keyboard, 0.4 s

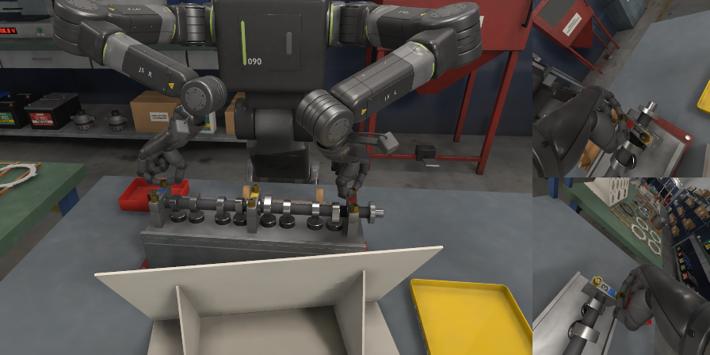R -228 422 698, 0 100 0, -99 0 11, 3, tips 18 34 106, 18 58 108, 7 45 62, -10 43 56, -22 41 51. L 160 422 651, 0 100 0, -59 0 -81, 2, tips 18 -34 106, 19 -57 108, 7 -45 63, -10 -43 55, -22 -42 51. Base. Camera 582, -1 50 86, 100 2 0

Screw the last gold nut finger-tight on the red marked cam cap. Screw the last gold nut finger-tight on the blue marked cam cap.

R> a2 s1 q29 z5 thumb 0 -7 2 index -1 7 2 L> a1 s2 q29 z4 thumb -1 7 2 index 0 -7 2
